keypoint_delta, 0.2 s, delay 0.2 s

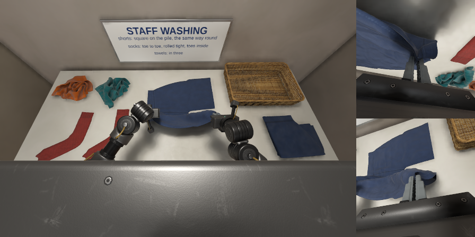R 187 601 324, -13 71 69, 99 8 10, 4. L -150 687 378, 0 90 44, -100 0 -1, 9. Base. Head 0 63. Camera 821, 0 89 45, 100 0 0

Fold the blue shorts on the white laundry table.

R501493514503500502494499501 L500495510504502497495502497 B500500500 E499500
